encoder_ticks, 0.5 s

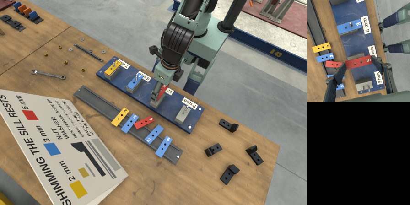R joints -30 17 -21 125 4 39 96, 404 55 101, 1 -6 -100, -100 0 -1, 90. Torso joints 381. Base. Camera 752 194 689, -43 -20 -88, -55 83 8
1706,2244,1804,3470,2097,2495,3145,90,381,0,0,2048

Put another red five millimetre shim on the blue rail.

1712,2265,1811,3474,2108,2471,3138,84,381,0,0,2048
